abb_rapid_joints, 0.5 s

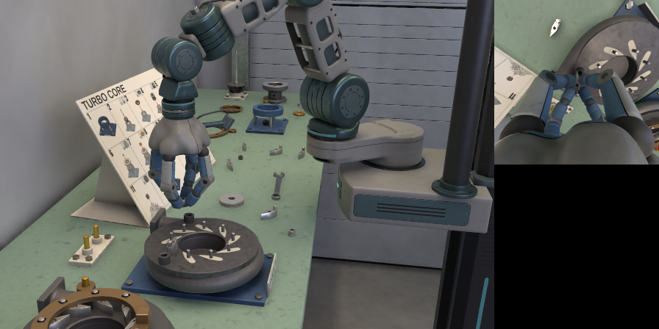R joints -34 -11 17 106 0 57 -37, 462 353 118, 0 0 -100, 14 99 0, 14, tips 0 -15 157, 17 0 157, 0 18 157, -16 0 156. Torso joints 573. Base. Camera 160 1299 555, 17 -92 -35, -98 -19 1
MoveAbsJ [-33.9,-10.6,17.2,105.7,-0.1,57.3,-37.4], vmax, fine, tool0;
g_MoveTo 14.1;
Set_thumb [0.0,-14.9,157.1];
Set_index [17.0,0.0,157.0];
Set_middle [0.0,18.2,156.6];
Set_ring [-16.1,0.0,156.3];
Set_torso [573.0];
Set_base [0.0,0.0,0.0];

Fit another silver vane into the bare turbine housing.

MoveAbsJ [-37.8,-13.1,29.0,89.6,-0.1,61.2,-45.0], vmax, fine, tool0;
g_MoveTo 0.0;
Set_thumb [0.0,-4.8,151.8];
Set_index [1.7,0.0,148.9];
Set_middle [2.0,3.3,148.6];
Set_ring [-4.3,0.0,149.9];
